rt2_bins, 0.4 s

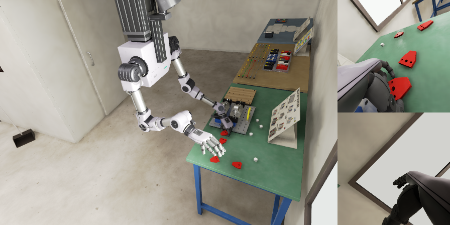R 535 -313 405, 51 -19 -84, 85 -7 53, 96, tips 15 -12 123, 26 105 124, 5 106 125, -16 106 122, -40 102 103. L 440 268 -17, 0 0 -100, -84 54 0, 38, tips 17 -9 115, 24 -82 116, 5 -44 74, -11 -40 66, -27 -38 60. Base. Camera 757 -930 1152, -47 65 -60, 86 49 -13

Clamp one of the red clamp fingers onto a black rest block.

0 128 128 128 128 128 128 0 128 128 128 128 128 128 128 128 128 128 128 128 128 128 128 128 128 128 128 128 128 215 128 122 122 128 134 123 128 128 128 128 128 128 128 128 128 128 128 128
